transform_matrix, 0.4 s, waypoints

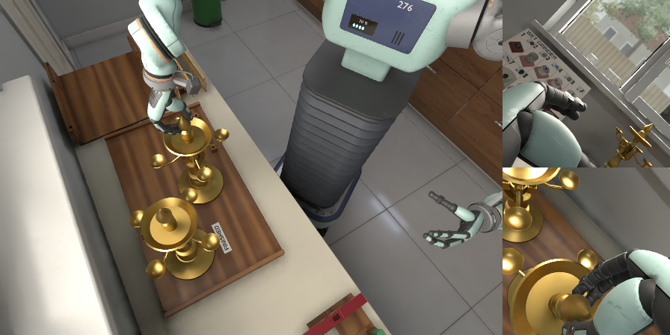R 544 -258 315, -40 25 -88, 75 -46 -47, 23, tips 11 21 104, 21 57 105, 6 57 104. L 414 290 249, 17 -98 9, -98 -18 -9, 81, tips 13 10 103, 18 -89 104, 3 -89 105. Camera 807 71 829, -43 -24 -87, -53 85 2
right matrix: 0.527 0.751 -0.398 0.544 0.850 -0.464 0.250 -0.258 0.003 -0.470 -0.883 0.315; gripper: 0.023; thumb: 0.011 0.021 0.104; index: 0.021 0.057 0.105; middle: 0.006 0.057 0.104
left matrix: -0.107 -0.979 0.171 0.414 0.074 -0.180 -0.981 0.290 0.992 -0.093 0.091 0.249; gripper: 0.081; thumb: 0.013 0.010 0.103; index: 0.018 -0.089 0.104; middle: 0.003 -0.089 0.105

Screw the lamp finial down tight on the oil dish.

right matrix: 0.988 0.138 -0.070 0.542 0.155 -0.874 0.460 -0.257 0.003 -0.465 -0.885 0.316; gripper: 0.008; thumb: 0.018 0.035 0.100; index: 0.019 0.050 0.104; middle: 0.005 0.052 0.104
left matrix: -0.106 -0.980 0.171 0.415 0.073 -0.179 -0.981 0.291 0.992 -0.091 0.091 0.249
